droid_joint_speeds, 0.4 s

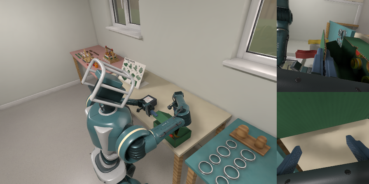R joints 92 4 -106 56 -87 73 54, 595 -19 943, 16 -1 -99, 3 100 -1, 100. L joints 37 50 -60 98 -26 51 -18, 412 63 984, -3 -100 0, 11 0 -99, 2. Torso joints 428. Base. Camera -177 -657 1829, 44 71 -55, 82 -57 -8

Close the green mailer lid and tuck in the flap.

[-0.45, -0.47, -0.07, -0.81, -0.06, -0.22, -0.27, 0.09, -0.17, -0.15, 0.16, -0.17, -0.14, 0.13, -1.05, 1.00, -0.002, 0.000, 0.000, 0.000]
